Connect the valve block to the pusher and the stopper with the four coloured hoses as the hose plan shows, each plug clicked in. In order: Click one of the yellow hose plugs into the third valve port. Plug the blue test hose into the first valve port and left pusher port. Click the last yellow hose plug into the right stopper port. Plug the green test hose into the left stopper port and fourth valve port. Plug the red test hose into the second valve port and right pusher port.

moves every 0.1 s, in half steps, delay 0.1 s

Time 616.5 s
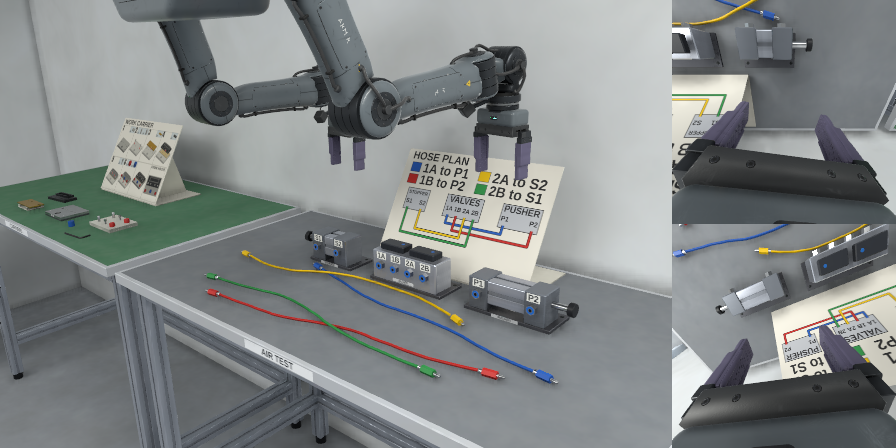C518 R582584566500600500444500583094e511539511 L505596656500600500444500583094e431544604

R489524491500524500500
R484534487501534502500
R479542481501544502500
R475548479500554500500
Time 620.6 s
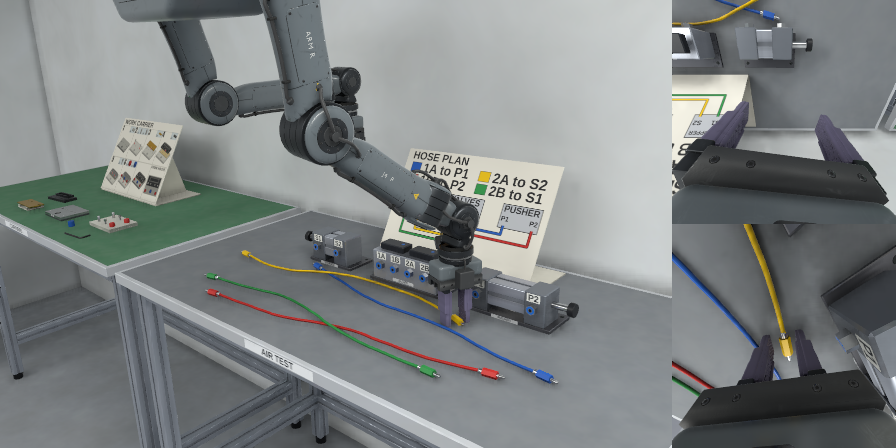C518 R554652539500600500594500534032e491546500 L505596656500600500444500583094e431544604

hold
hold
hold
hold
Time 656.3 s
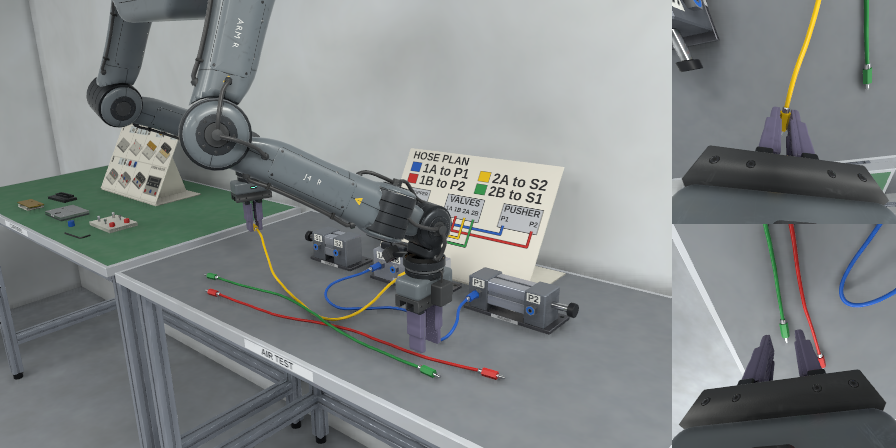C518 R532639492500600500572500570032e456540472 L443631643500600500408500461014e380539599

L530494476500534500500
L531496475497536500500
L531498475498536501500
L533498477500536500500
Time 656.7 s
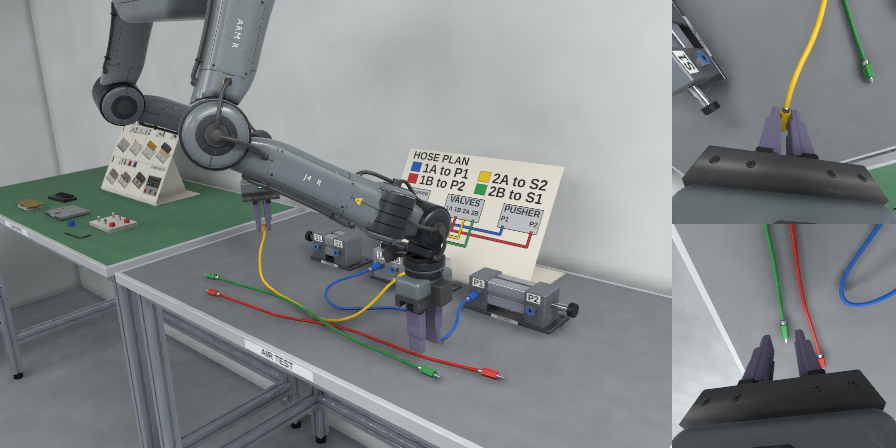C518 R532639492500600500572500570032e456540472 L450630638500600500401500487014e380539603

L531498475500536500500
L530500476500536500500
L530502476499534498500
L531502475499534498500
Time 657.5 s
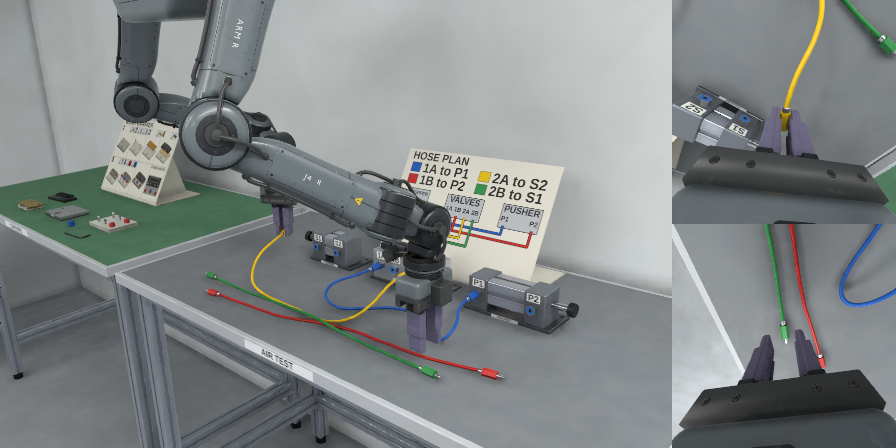C518 R532639492500600500572499570032e456540472 L464631627500600500409500541014e387540613

L533506477500536500500
L539508475500534500500
L544512472500532500500
L542514473499524498500
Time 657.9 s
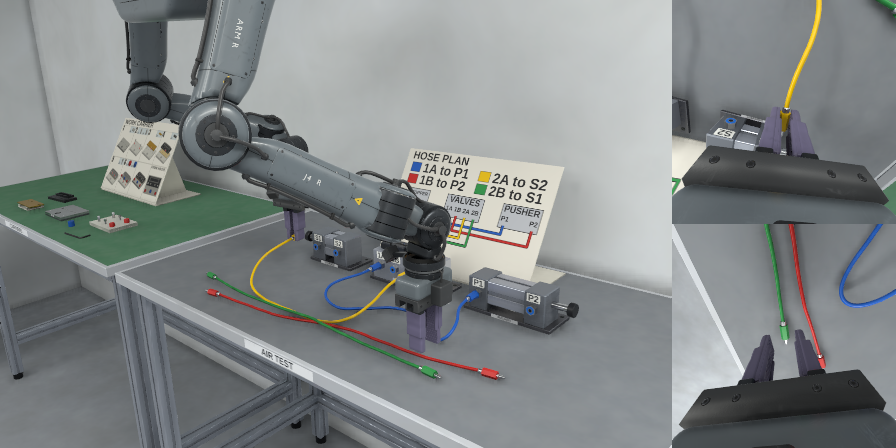C518 R532639492500600500572499570032e456540472 L472632622500600500423500564014e394540617

L535516480499514498500
L525516487500506500500
L519512492
L510508497
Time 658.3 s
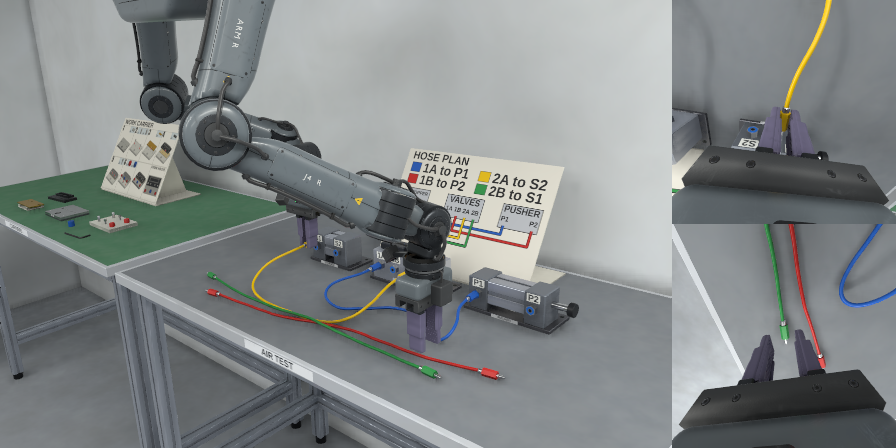C518 R532639492500600500572499570032e456540472 L479636618500600500430500571014e402541618

hold
L502500499
hold
hold
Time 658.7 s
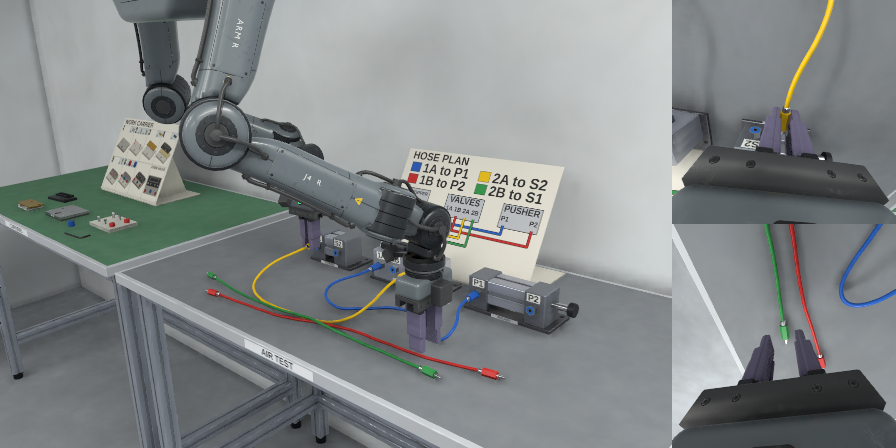C518 R532639492500600500572500570032e456540472 L480637618500600500430500571014e403542618

hold
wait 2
L514502485
L526504471
L534512468
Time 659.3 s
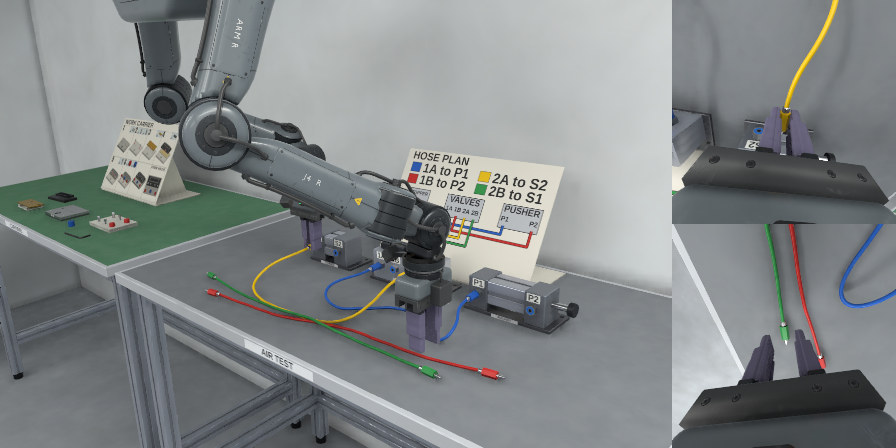C518 R532639492500600500572499570032e456540472 L482637616500600500429500571014e404542618

L529522479498502501500
L523524491
L517520503500500500500
L512512506
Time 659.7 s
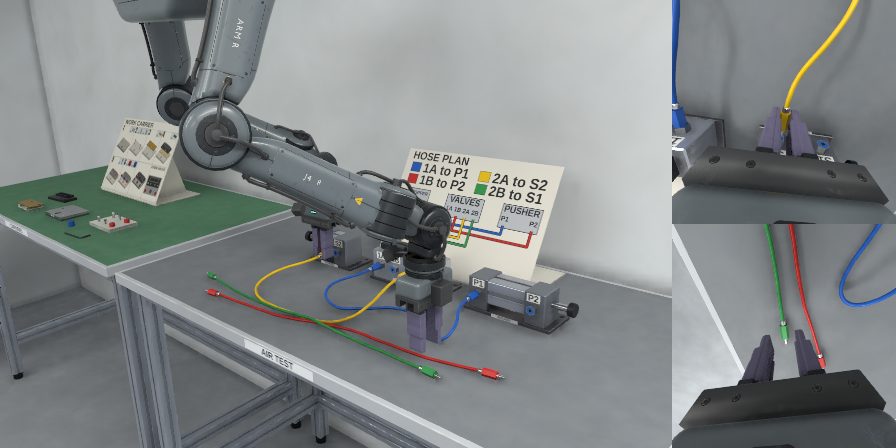C518 R532639492500600500572499570032e456540472 L488641612500600499430500571014e412543616

L509504509
L509500509
L510498510
L513496511
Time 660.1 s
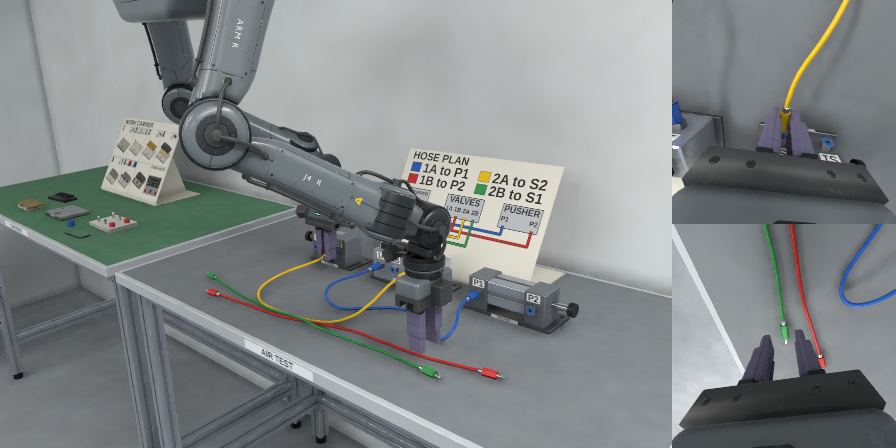C518 R532639492500600500572500570032e456540472 L490642614500600499430500572014e415543616

L513496515
L512496514
L510496510
hold
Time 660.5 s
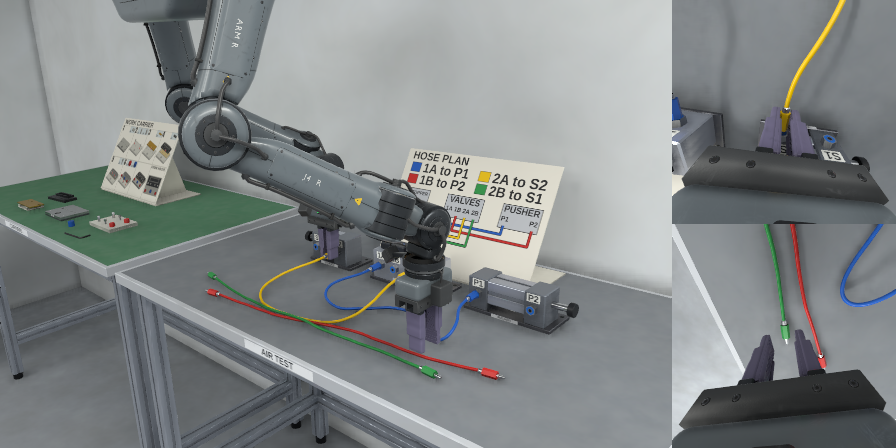C518 R532639492500600500572500570032e456540472 L491642615499600499430500572014e417543616

hold
L513496515
L518496519503498498500
L525494524505498497500
L528492529
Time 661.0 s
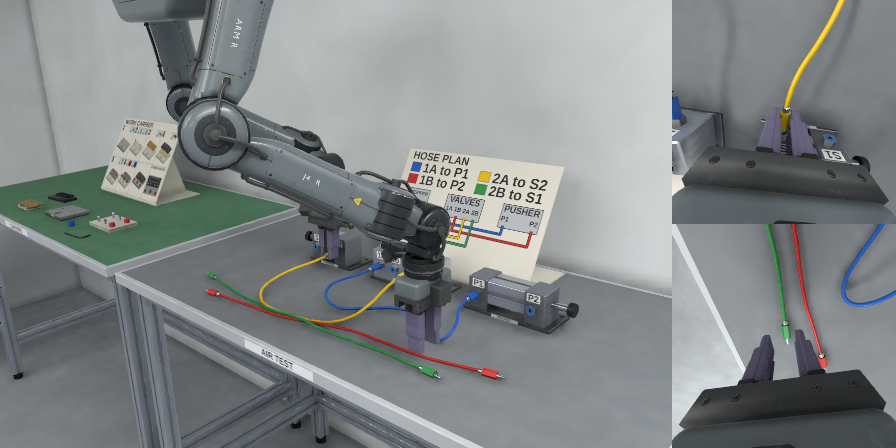C518 R532639492500600500572500570032e456540472 L491642615499600499430500572014e417543616

L528492529
hold
L517494517
L509496509e494498509
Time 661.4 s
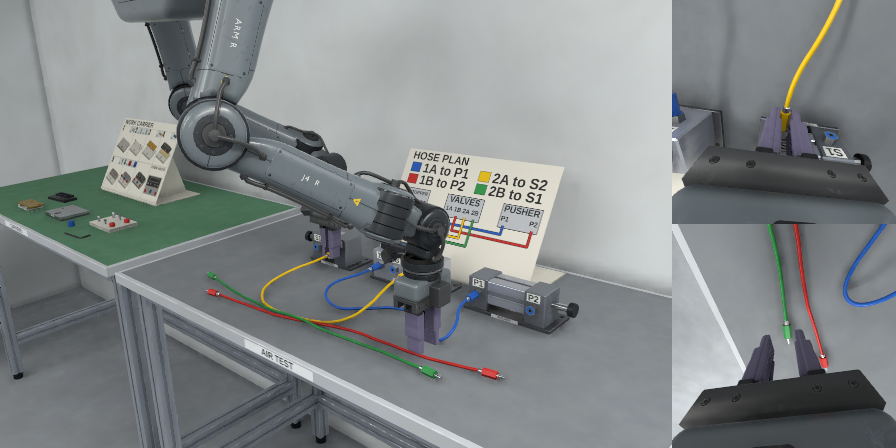C518 R531639491500600500572500570032e456540472 L492642616498600499430500572014e419543616

L502498503502500496500
L496500498
hold
hold
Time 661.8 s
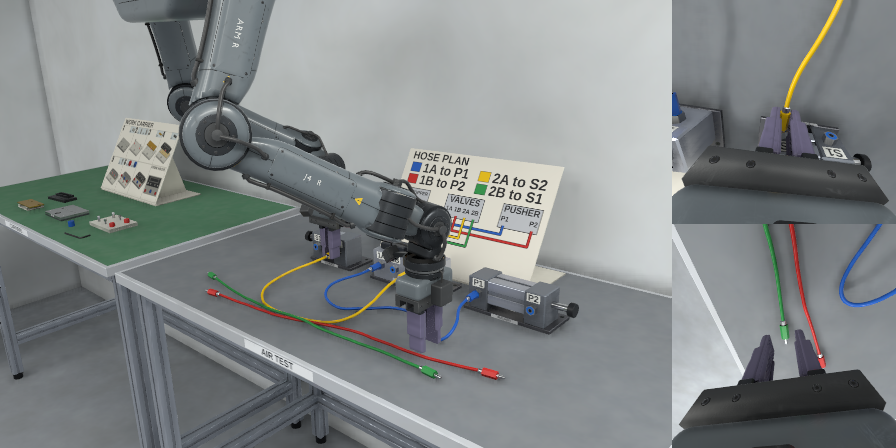C518 R533639492500600500572499570032e456540472 L492642616500600500430500572014e417542617

hold
L499500498498500501518
L500500500
hold
hold
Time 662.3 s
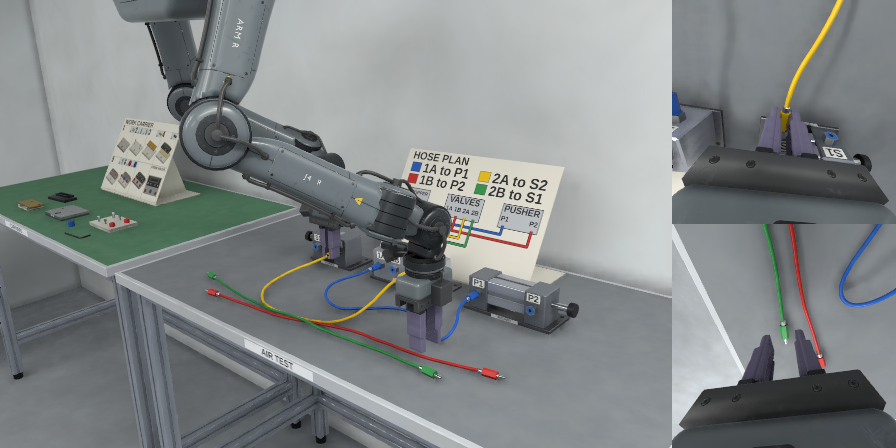C518 R532639492500600500572499570032e456540472 L492642616500600499430500572014e417542617

hold
hold
hold
L498496501
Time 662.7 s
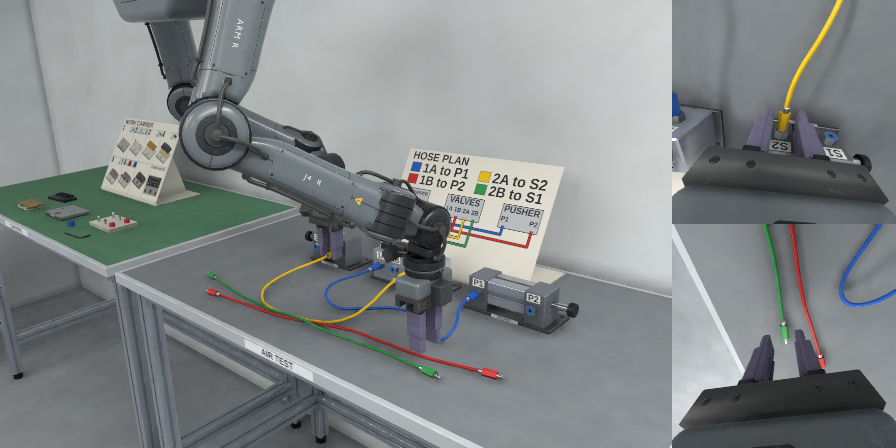C518 R532639492500600500572500570032e456540472 L492643616500600499430500572032e417542617

L493474500
L483452500500498500500
L459452497501488502500
L437460498501476502500
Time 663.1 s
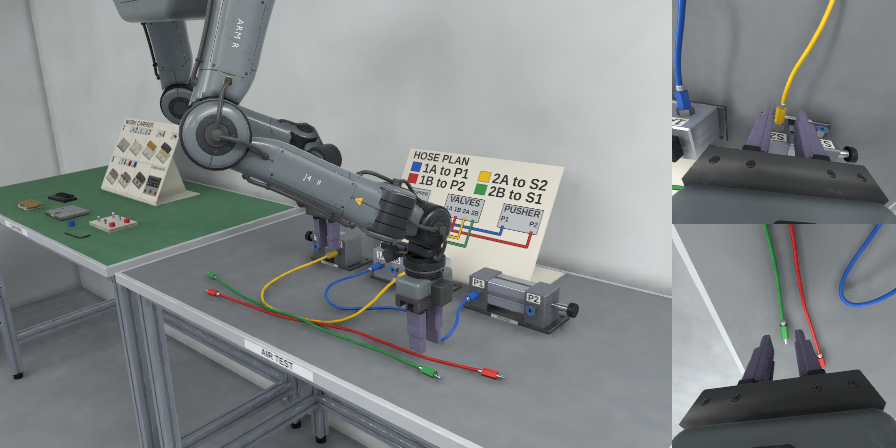C518 R532639492500600500572499570032e456540472 L489635616500600499429501570032e413543617

L434474497500470500500
L446486499500466500500
L454494501501464502500
L456498497500464500500
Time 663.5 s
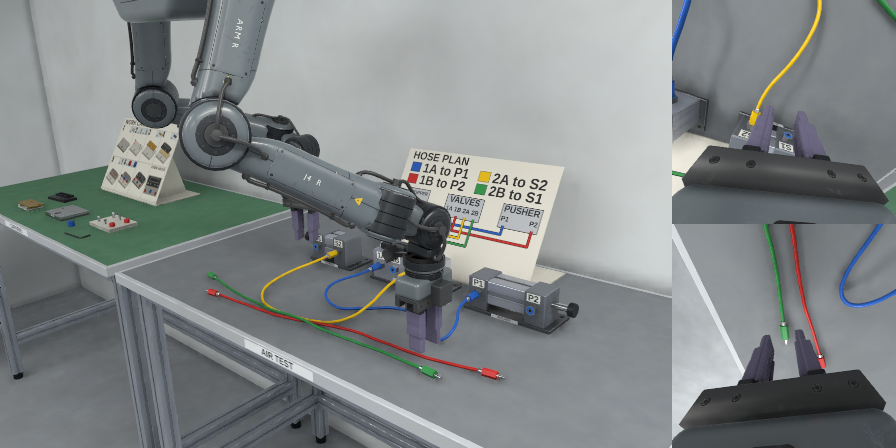C518 R532639492500600500572500570032e456540472 L477630615500600500414500551032e398543611

L456498497500464500500
L456498500500464500500e458492483
L458500500500464500500
L457500498501466502500
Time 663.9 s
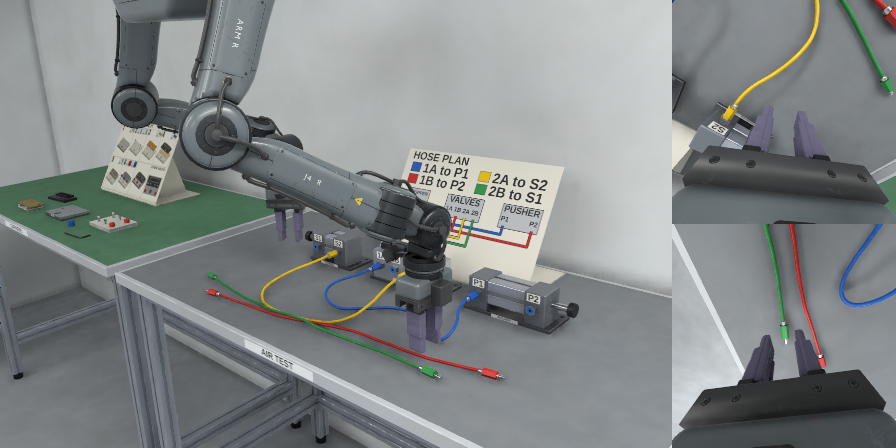C518 R532639492500600500572500570032e456540472 L467630615500600500403500526032e389542606

L458500496500466500500
L457502498500464500500
L456502500500464500500
L459502497500464500500
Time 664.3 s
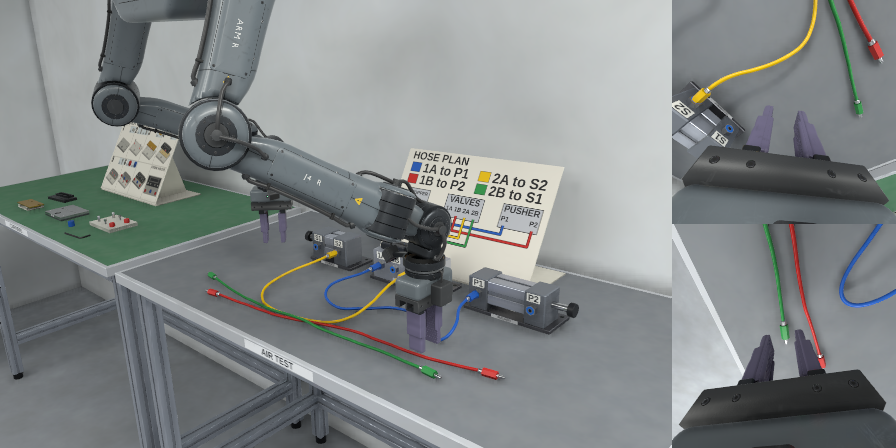C518 R532639492500600500572500570032e456540472 L457630615500600499400500499032e380539600

L457504498501464502500
L457504498503466500500
L457504498502466499500e466482483
L457504498500466500500e471484479
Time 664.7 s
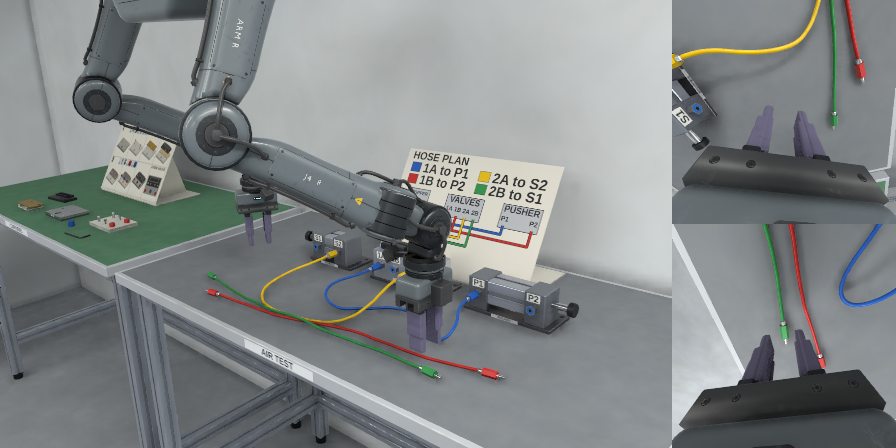C518 R532639492500600500572500570032e456540472 L448631614500600500404500472032e372536595

L458504500500464500500
L457506498500464500500
L457508498500466500500
L457506498500466500500
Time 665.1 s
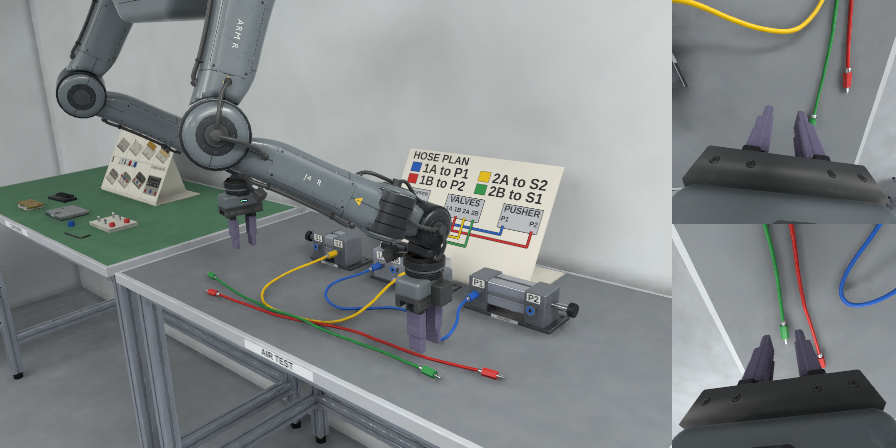C518 R532639492500600500572500570032e456541472 L438632614500600500415500447032e367533588

L457506498500464500500
L454510498501464502500
L449512497500468500500e480482475
L447514498502474499500e481480479
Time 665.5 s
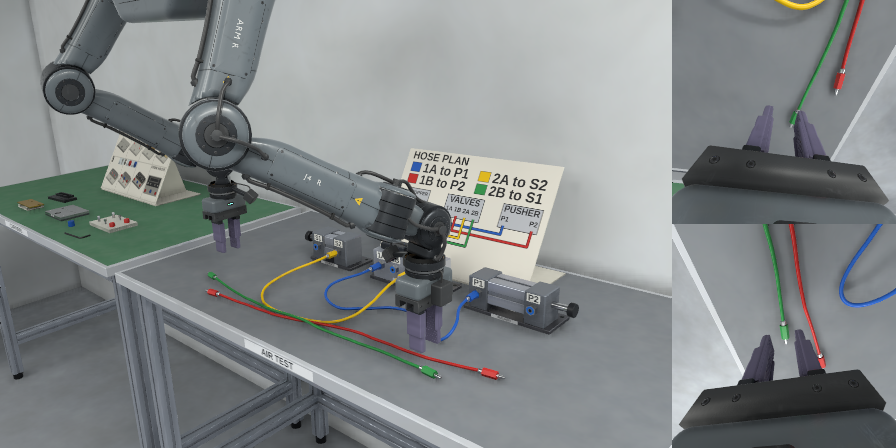C518 R532639492500600500572500570032e456540472 L429634613500600500432499426032e363530580

L450516499500484500500e486484483
L463516497500492500500
L474512501
L483510500500498500500
